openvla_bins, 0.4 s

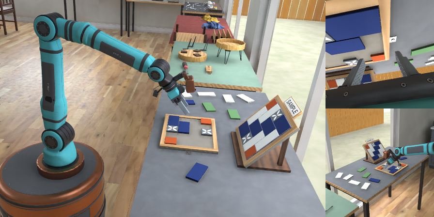R 108 -2 1482, 56 75 34, 3 -43 90, 69. Camera 710, 6 -90 -44

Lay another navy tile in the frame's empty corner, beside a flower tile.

135 98 194 129 113 123 154
